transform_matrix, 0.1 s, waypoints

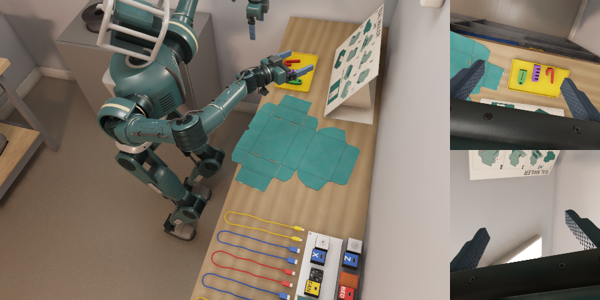R 545 166 326, 66 75 -7, -75 64 -17, 110. L 340 361 288, 0 0 -100, 0 100 0, 110. Base. Camera 702 -816 1198, -26 52 -81, 94 33 -9
right matrix: 0.083 -0.749 0.657 0.545 -0.169 0.640 0.750 0.166 -0.982 -0.173 -0.074 0.326; gripper: 0.110
left matrix: -1.000 -0.001 0.000 0.340 -0.001 1.000 0.000 0.361 0.000 0.000 -1.000 0.288; gripper: 0.110
base: 0.000 0.000 0.000

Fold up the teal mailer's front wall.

right matrix: 0.386 -0.850 0.359 0.503 -0.250 0.278 0.928 0.204 -0.888 -0.448 -0.105 0.317
